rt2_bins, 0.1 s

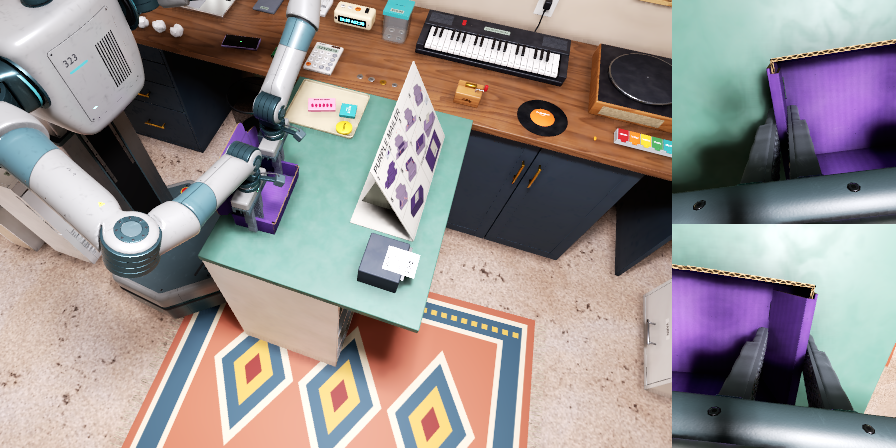R 515 -42 25, 1 -9 -100, 16 -98 9, 37. L 484 154 19, 0 0 -100, 16 -99 0, 9. Base. Camera 982 -525 1101, -21 46 -86, 91 42 1

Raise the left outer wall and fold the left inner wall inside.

0 128 128 128 128 128 128 183 128 128 128 128 128 128 255 128 128 128
